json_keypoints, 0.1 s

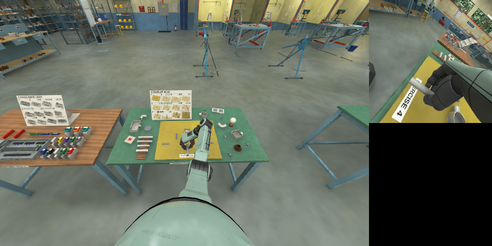R 664 -24 71, 0 -1 -100, -2 100 -1, 15, tips 20 38 148, 31 73 150, 8 72 150, -13 51 68. Base. Head 0 45. Camera 111 0 891, 71 0 -71, 0 -100 0
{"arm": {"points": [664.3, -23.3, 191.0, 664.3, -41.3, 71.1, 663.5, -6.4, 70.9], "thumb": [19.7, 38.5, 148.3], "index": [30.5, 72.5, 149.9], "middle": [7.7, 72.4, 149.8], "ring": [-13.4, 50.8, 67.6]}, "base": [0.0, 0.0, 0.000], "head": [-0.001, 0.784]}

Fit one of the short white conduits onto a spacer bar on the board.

{"arm": {"points": [664.4, -23.2, 190.9, 664.2, -34.0, 70.9, 663.8, -13.7, 70.8], "thumb": [20.7, 50.1, 144.9], "index": [29.6, 66.1, 147.8], "middle": [7.4, 66.9, 147.8], "ring": [-13.4, 50.8, 67.5]}, "base": [10.9, 0.0, 0.000]}
